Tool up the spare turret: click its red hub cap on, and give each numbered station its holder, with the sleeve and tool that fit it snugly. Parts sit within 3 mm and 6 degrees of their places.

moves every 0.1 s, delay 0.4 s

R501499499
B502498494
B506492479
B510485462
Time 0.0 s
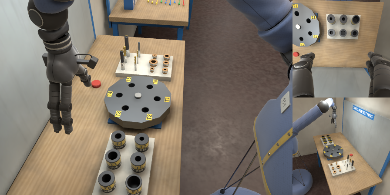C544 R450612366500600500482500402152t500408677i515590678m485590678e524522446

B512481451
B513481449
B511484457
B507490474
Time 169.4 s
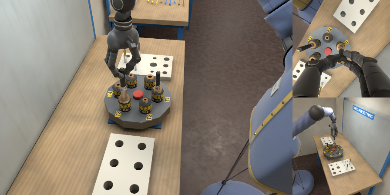C544 R479629424494600497409493459007t500486676i515515678m485515678e559519503

R501512498e494509503
R501510498e495509503
R501508499e496508503
R501504499e498505502
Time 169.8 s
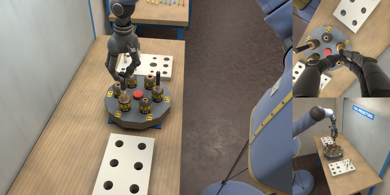C544 R479635424494600498409494459007t500486676i515515678m485515678e556521502

R501502499t500515493i500487495m500487495e499503502
R501500498t500505498i500496499m500496499
Rt500499500i500501500m500501500
Rt500498500i500502500m500502500
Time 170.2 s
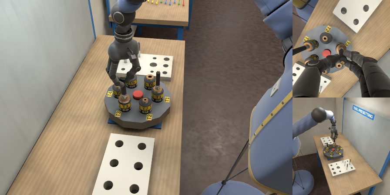C544 R479640424494600498409494459007t500486676i515515678m485515678e555523503

Rt500497500i500503500m500503500
Rt500496500i500504500m500504500
Rt500494500i500505500m500505500
hold
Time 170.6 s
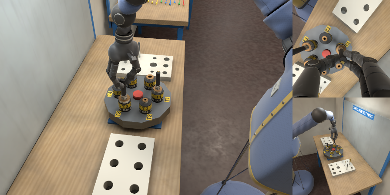C544 R479641424494600498409493459011t500484677i515517678m485517678e554523503

Ri500501500m500501500
hold
hold
hold
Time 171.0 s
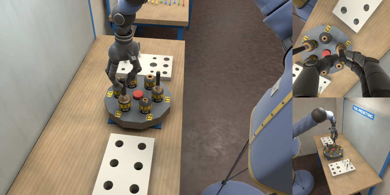C544 R479641424494600498409493459021t500479677i515522678m485521678e554523503

R501489499t500497500i500503500m500503500
R501479500t500501500i500499500m500499500
R501473503i500498500
R502475508e513490504
R502482521e517493511
